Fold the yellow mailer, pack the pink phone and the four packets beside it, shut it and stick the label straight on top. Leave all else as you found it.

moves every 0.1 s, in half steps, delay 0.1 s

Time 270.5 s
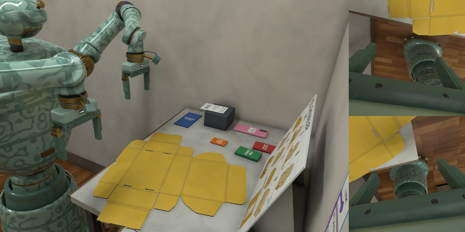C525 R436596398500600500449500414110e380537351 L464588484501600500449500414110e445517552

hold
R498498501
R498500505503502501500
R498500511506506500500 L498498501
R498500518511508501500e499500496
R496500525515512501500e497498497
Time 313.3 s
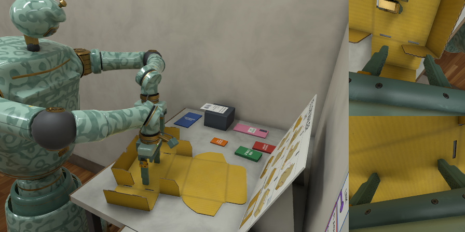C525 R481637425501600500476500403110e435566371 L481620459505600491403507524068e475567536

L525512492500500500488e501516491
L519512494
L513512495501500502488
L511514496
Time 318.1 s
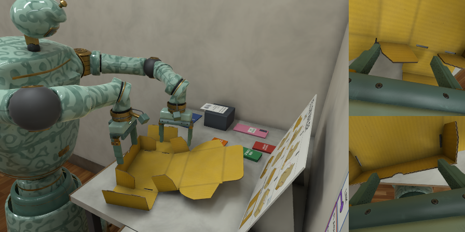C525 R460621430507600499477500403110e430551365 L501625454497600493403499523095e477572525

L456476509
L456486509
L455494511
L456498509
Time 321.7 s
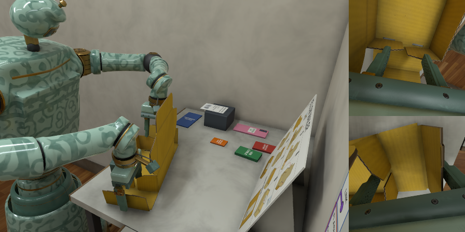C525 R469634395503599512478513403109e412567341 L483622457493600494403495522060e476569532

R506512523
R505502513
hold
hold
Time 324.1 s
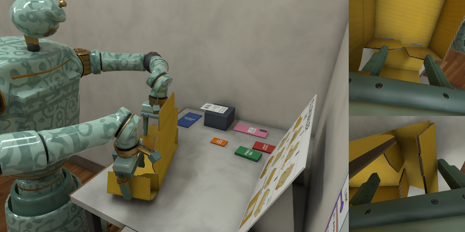C525 R470627399505598521478522405109e413566341 L483622458492600494403494523068e476568532

R503530509508500497500
R506496517517500494500
R505468515525500493500
R507450521530500494500
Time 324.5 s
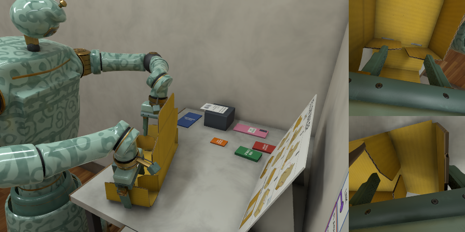C525 R470633400507596527478528406110e410571340 L483622458492599494403493523068e476568532

R507444527532500493500
R509446533530500494500
R512454540521500495500
R513460544514500497500
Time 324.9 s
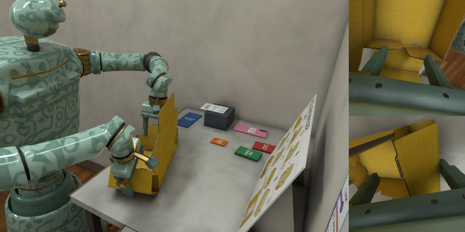C525 R471621404511588546480548414109e406571337 L483622458492600494403494523069e476568532

R512472540514500497500
R510486530514500497494
R507496521
R506502513503500497476
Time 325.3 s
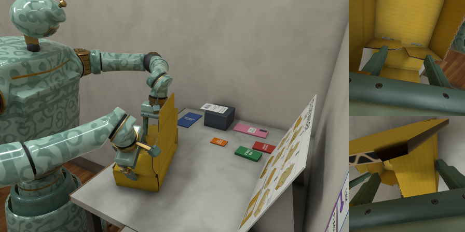C525 R473615412513583555481556419104e408571339 L483622458492600494403493523068e476568532

R506510500499500492500
R504516492497500486481
R506518485494500483500
R505518490492500484494
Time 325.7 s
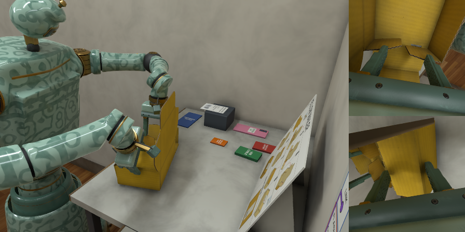C525 R474616412517582554484556419062e407573338 L483622458492600494403494523069e476568532

R504512492492500490500
R503508497
R506510498486502496500
R508514499472504493496
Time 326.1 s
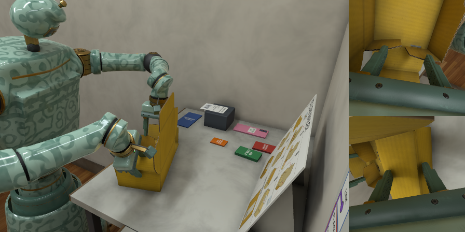C525 R474619410524583550489554416056e405574337 L483622458491599494403493523069e476568532

R511516502465506491500
R511518502465508491500
R510520499465508491500
R511520496465510491495
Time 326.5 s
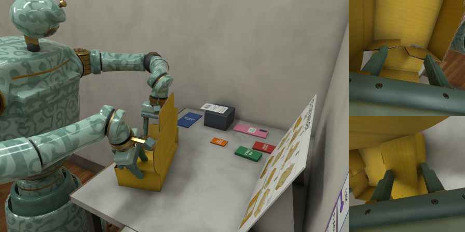C525 R476622410531591529488534407052e411570340 L483622458491599494403493523069e476568532

R512522498467510490500
R513524495469510489496
R513526494471512489500
R512528492472512486493
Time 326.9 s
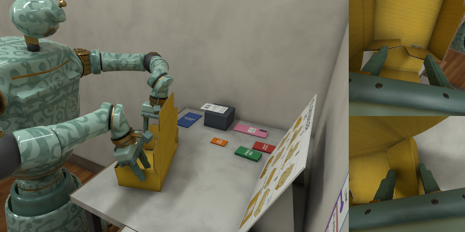C525 R478626409539592503482511402044e418567346 L483622458491599494403493523069e476568532

R513526487476510485500
R512528485480508486488
R509524482486506490500
R505524484492504494490
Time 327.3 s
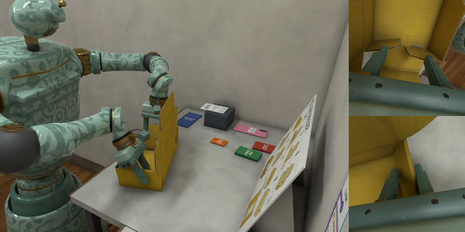C525 R480630407549585484475496403029e423567352 L483622458492599494403493523069e476568532

R502522482497502499490
R502524480500502500490
R502530480500502500500
R500536481498502501490
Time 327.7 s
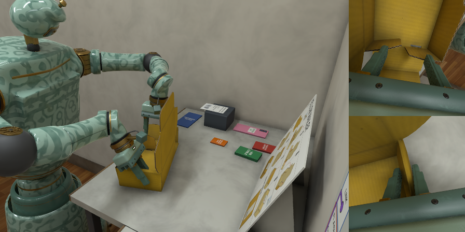C525 R480631406553584485476498403020e421568350 L483622458491599494403493523068e476568532

R501542483497502503493
R501546485495504504493
R502536487493504504493
R500528487495504504494
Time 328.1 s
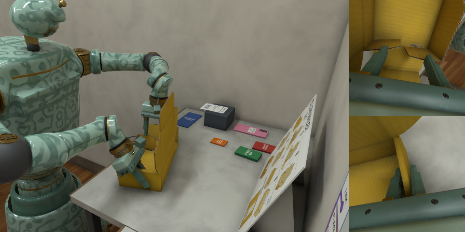C525 R480634405554583487478500403012e419571348 L483622458492599494403493523068e476569532

R500528487495506504494 L498522501
R500528487494506506495
R501528489493506504495
R501526489493506504495
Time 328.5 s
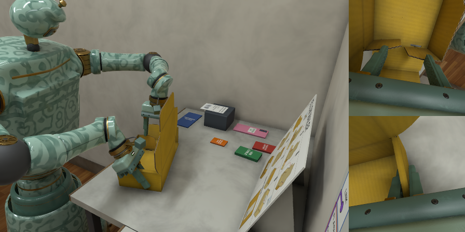C525 R480634405554583488478500402009e419571348 L483622458492600494403493523068e476569532

R501526489496506506495
hold
hold
R501526489
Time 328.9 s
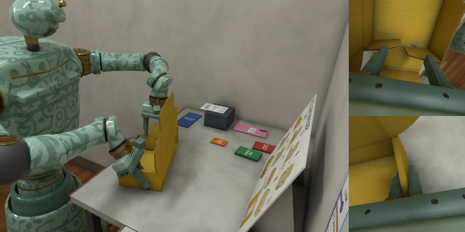C525 R480634405555583488479500402008e419571348 L483622458492600494403493523068e476569532

hold
hold
R501530489496508506508
R499534492
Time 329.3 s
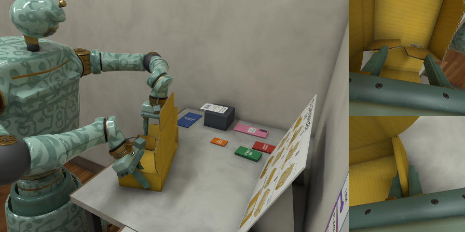C525 R480634405555583488479500402008e419571348 L483622458492600494403494523068e476569532

R499532492495508504508
R501530491
R501528491494506502500
hold
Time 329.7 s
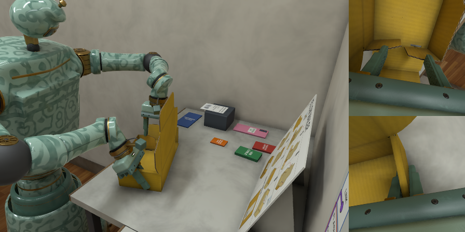C525 R480635405553584488478500402010e419572348 L483622458492600494403494523068e476569532

hold
R501522491494506502490
R501516491
hold
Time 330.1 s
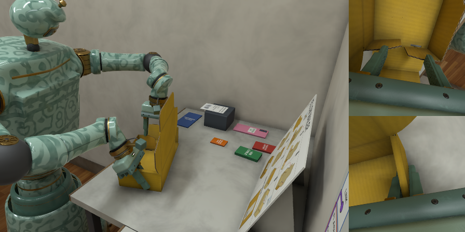C525 R480635405553584488478500402009e419571348 L483622458492600494403494523068e476569532

R501514491
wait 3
R499522492494506502508
R499528492e510506511
R499530492
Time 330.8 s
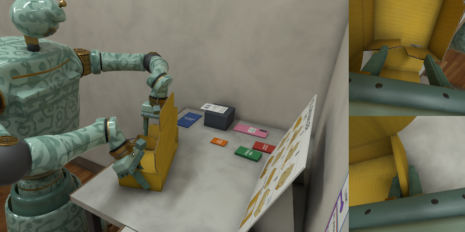C525 R480635405553584488478500402009e419572348 L483622458492600494403494523069e476568532

hold
hold
hold
hold
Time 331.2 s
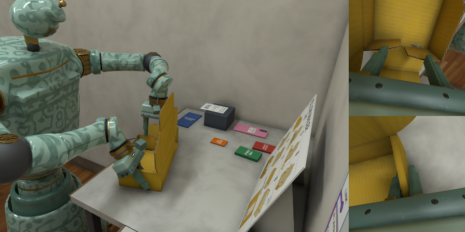C525 R480635405553584488478499402010e420571348 L483622458492600494403494523069e476569532

R502522493496506499490
R502516493
hold
hold
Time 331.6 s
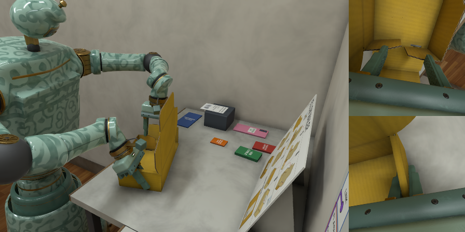C525 R480635405553584488478500402009e420571348 L483622458492600494403494523069e476569532

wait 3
R500524494494506500508
R500530494
hold
R500532494
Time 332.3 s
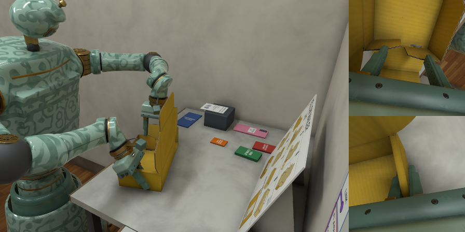C525 R480635405553584488478500402010e420571348 L483622458492600494403494523069e476569532

hold
R500530494494506500508
hold
hold
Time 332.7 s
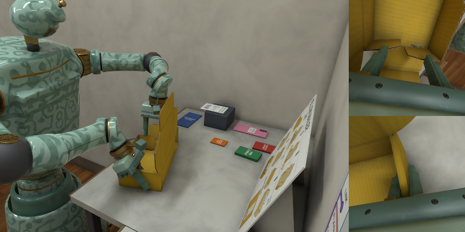C525 R480635405553584488478499402010e420571348 L483622458492600494403494523069e476569532

hold
hold
hold
hold
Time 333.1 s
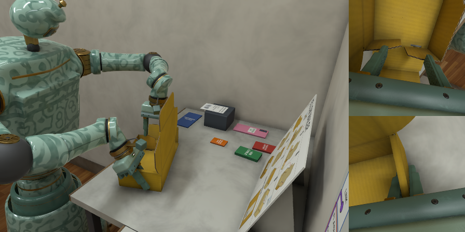C525 R480635404553584487478499402010e420571349 L483622458492600494403494523069e476569532

R502530495496500499500 L502522499501500504497
R502530495496496499500 L506522500
hold
L504522499503500503497
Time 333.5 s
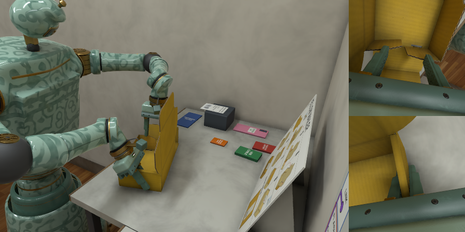C525 R480635405552584488479498402010e420571349 L483622458493600494403494523065e476569532

hold
hold
L500522500502500506500
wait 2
R502524495 L500512500
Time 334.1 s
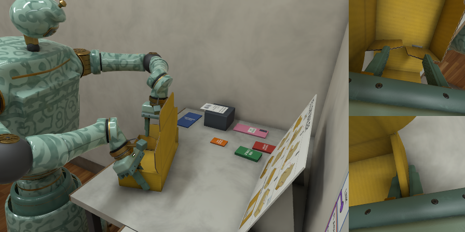C525 R480636405552585488480498402010e420571349 L484622458493600494403495522063e476569532

R502522495 L500500500502498506500
L497474503501488504500
L492452507501476502500
L487460511500458500500
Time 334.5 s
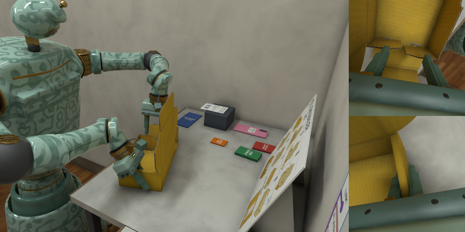C525 R480636405552585488480498402010e420571348 L483618458493600494402494516063e476567533

L484482514500442500504
L486492515500436500500
L492496513499436503513
L498498513496436508500
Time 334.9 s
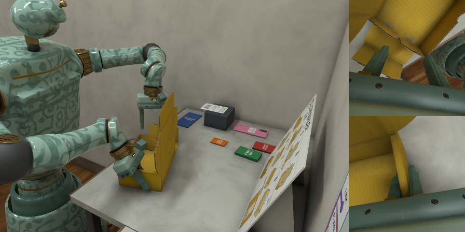C525 R480636405552585488480498402010e420571348 L480613462497600491404495474079e475560538

L505498513495436510515
L508498512494436513500
L509500514492436513515
L511500513492436513500
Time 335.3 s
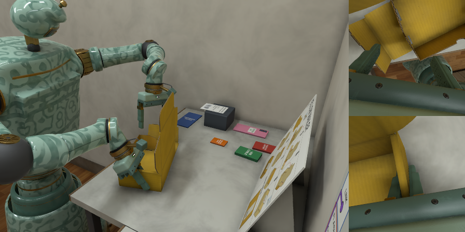C525 R480636405552585488480498402010e420571348 L480613465496599484428486432108e473557544

L513500514492436513500
L527506523494440515500
L540520531496446514500
L532554519499464509500
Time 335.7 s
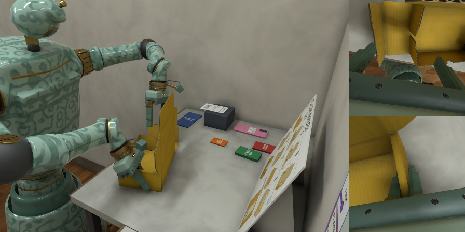C525 R480636405552585488480498402010e420571348 L484613469496597476468476408110e469557551

L515584501503482503500
L502582487511494501500
L498566482518500496500
L497558478520502495500
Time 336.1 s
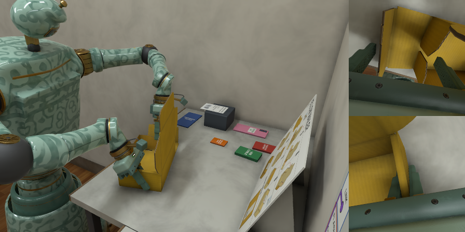C525 R480636405552585488480498402010e420571348 L487629470496598480482480404110e470563550

L497552478518500496500
L496532476512500498500
L496512476
L496504482
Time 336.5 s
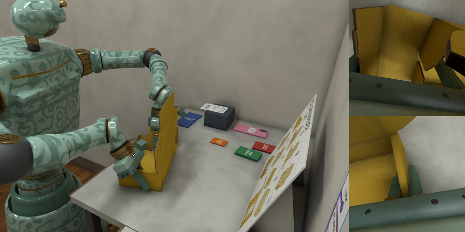C525 R480636405552585488480498402010e420571348 L486637465498600492481492402110e474565539

L499502492
hold
hold
R501502497500500500500
hold
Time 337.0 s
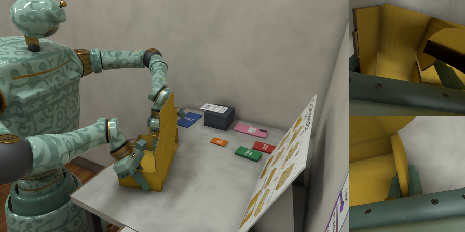C525 R480636405552585488480498402010e420571348 L486637465499600493481493402110e475565537

hold
hold
hold
R500500500500500500500
hold
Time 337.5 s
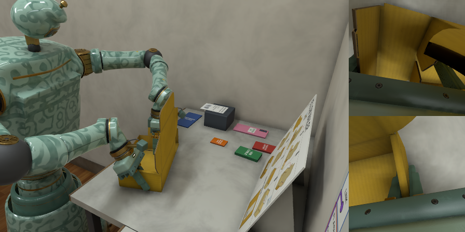C525 R480635404551585489480499402009e419571348 L486637464498600493481493402110e475565537

hold
hold
R500500500500500500500
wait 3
R498500501500500500510
R498500501500500500506
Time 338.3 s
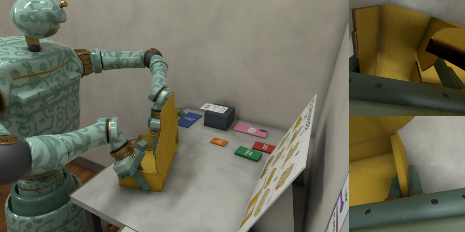C525 R480635404551585489480499402009e419571348 L487637464498600493481492402110e475565537

hold
hold
hold
hold
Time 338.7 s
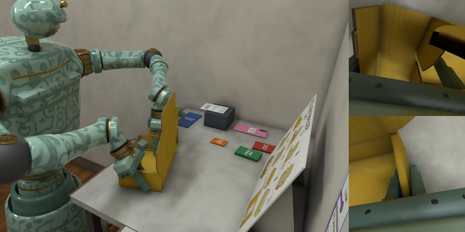C525 R480635404551585489480499402015e419571348 L487637464499600493481492402110e475565537

R501518497497500497494
R501530497494500496500
R500536500495500498500
R500538500 L499498496496500501500
